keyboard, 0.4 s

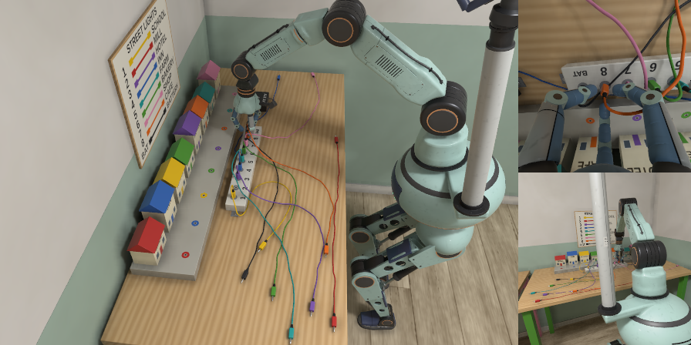R -60 958 1226, -1 100 0, -68 0 -73, 27, tips 0 -21 147, 19 11 146, -19 11 147. Base. Camera 1790, -1 69 72, 100 2 0

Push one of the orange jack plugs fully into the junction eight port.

> f6 s1 x9 thumb 0 6 -2 index -7 -4 -3 middle 8 -5 -3
